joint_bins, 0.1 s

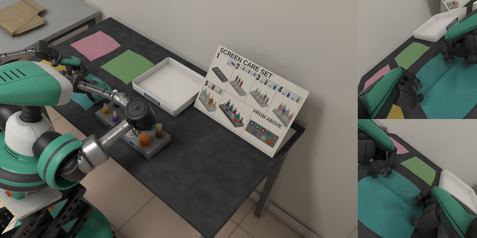R joints 131 22 -92 122 66 -84 102, 478 72 18, 3 12 -99, 100 7 4, 29, tips 15 25 125, 24 67 125, 7 70 126, -10 41 64, -22 40 58. L joints 122 87 -83 132 88 -63 31, 503 222 29, -1 -13 -99, -94 33 -3, 12, tips 15 -34 124, 24 -60 126, 6 -60 125, -10 -41 65, -22 -39 59. Torso joints 60. Base. Camera -159 -912 1124, 52 41 -75, 62 -78 1

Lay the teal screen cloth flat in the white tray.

129 127 129 129 129 126 129 93 128 128 128 128 130 128 128 128 128 128 128 128 128 128 128 128 130 128 130 128 129 128 49 128 129 128 128 127 128 128 127 128 128 128 128 128 128 128 128 128 128 128
